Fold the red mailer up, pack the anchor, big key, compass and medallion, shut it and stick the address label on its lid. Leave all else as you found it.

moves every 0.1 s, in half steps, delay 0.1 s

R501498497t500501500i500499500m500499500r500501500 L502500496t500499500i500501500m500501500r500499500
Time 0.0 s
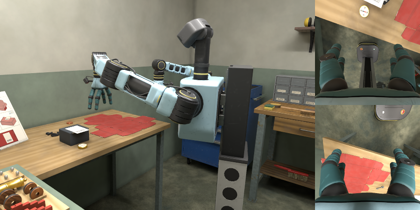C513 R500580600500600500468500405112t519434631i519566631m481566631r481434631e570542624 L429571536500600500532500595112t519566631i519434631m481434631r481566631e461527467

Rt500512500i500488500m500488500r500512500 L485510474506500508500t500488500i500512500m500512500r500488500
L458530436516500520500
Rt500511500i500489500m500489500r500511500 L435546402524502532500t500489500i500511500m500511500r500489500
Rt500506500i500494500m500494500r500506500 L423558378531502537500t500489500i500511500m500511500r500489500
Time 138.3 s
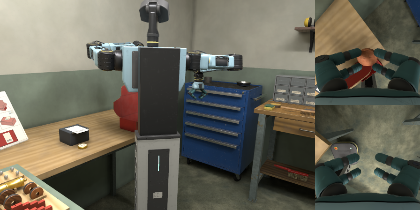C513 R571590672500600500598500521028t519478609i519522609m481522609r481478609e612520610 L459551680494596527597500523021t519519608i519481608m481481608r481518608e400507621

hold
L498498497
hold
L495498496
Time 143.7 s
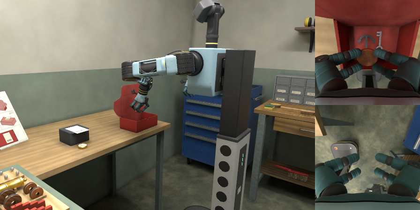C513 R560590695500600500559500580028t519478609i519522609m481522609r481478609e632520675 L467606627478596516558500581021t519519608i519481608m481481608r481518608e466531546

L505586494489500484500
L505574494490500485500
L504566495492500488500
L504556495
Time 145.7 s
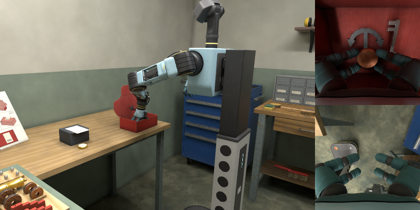C513 R560590695500600500559500580028t519478609i519522609m481522609r481478609e632520675 L469630626489599508558500581030t519523608i519477608m481478607r481522608e473544552

L501476497r500501500
L501454497t500501501m500499501r500502501
L501424497i500499501
L496404491m500499502
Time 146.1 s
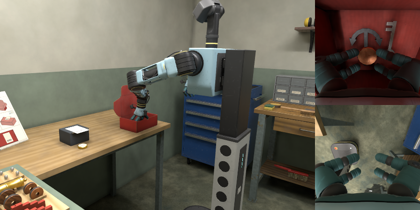C513 R560590695500600500559500580028t519478609i519522609m481522609r481478609e632520675 L469625626489599508559500581031t519524609i519477609m481477608r481523608e471541551

L482392474502500503500r500501501
L465404449506500508500m500499501
L440434417509500513500
L422466391512500518500
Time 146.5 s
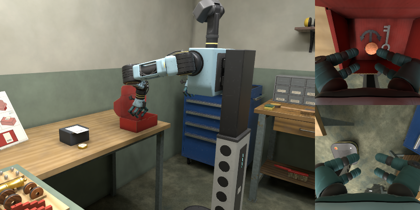C513 R560590695500600500559500580028t519478609i519522609m481522609r481478609e632520675 L465611622486598510559500581032t519524609i519476609m481476609r481524609e466535545

L408492374514500520500e471476360
L405506369516500520500e483478356
L405512366516500520500
L406514368516502523500
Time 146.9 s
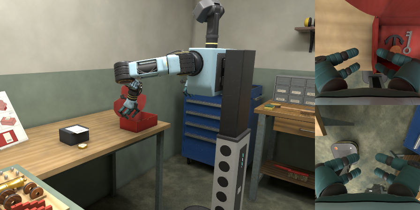C513 R560590695500600500559500580028t519478609i519522609m481522609r481478609e632520675 L451609604476595518559499581032t519524609i519476609m481476609r481524609e461530524

L405514366516502523500
L405516366516502523500
L404516367516500523500
L404516367516500523500
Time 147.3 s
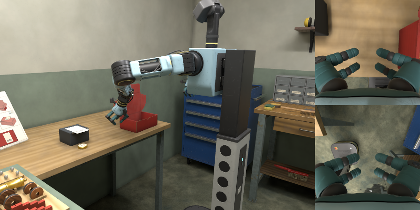C513 R560590695500600500559500580028t519478609i519522609m481522609r481478609e632520675 L433611581463589528559499580032t519524609i519476609m481476609r481524609e464529497

L404516367516500523500
L404516367516500523500
L405516366516502523500
L404514367516502523500
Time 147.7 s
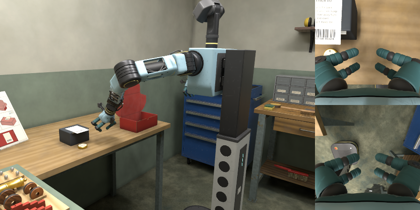C513 R560590695500600500559500580028t519478609i519522609m481522609r481478609e632520675 L419613563454582535560499580032t519524609i519476609m481476609r481524609e470528486

L404514367516500523500
L417512383514500520500
L444508419
L472502456504500509500
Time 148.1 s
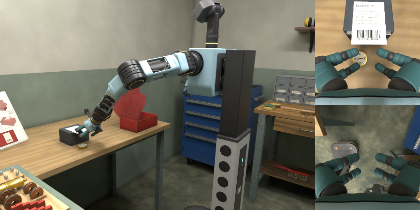C513 R560590695500600500559500580028t519478609i519522609m481522609r481478609e632520675 L403616542445572542560499580032t519524609i519476609m481476609r481524609e476528478

L491500484501500504500
hold
hold
hold
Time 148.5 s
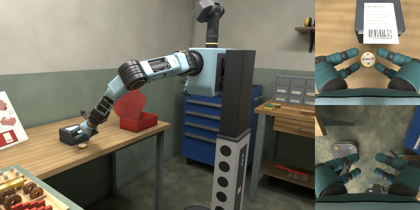C513 R560590695500600500559500580028t519478609i519522609m481522609r481478609e632520675 L401616540444571543560500580032t519524609i519476609m481476609r481524609e476528477

hold
L501498502
hold
L501498504
L501498502
hold
